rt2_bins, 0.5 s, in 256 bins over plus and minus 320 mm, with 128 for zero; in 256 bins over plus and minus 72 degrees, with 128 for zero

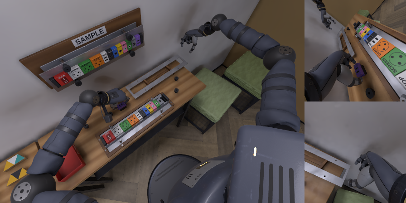R 673 -419 104, -3 26 -97, 99 11 0, 36, tips 15 11 124, 15 82 125, 6 43 74, -10 40 66, -22 39 59. L 570 93 48, 17 1 -98, -7 100 0, 34, tips 15 -13 124, 15 -78 125, 6 -44 74, -10 -41 66, -21 -39 60. Base. Camera 181 132 711, 41 -25 -88, -54 -84 -2

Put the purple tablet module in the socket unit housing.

0 128 128 128 128 128 128 159 128 128 128 128 128 128 128 128 128 128 128 128 128 128 128 128 128 126 128 128 128 222 128 125 128 128 131 128 128 128 128 128 128 128 128 128 128 128 128 128
